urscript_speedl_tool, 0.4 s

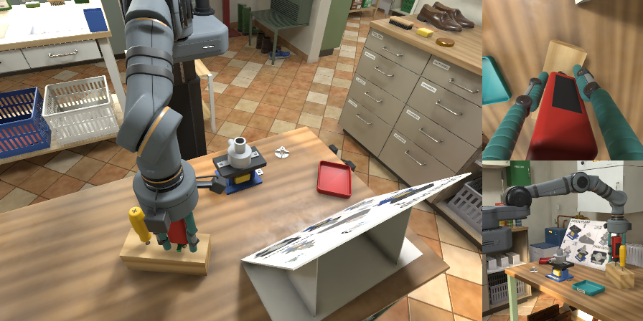R -117 525 292, 0 100 1, 82 0 -57, 48. Base. Camera 637, 1 70 71, 100 -2 0

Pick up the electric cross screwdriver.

speedl(in_tool([0.002, -0.002, -0.118, 0.00, 0.00, 0.00]), a=5)
rq_move(179)
set_base([0.000, 0.000, 0.000])
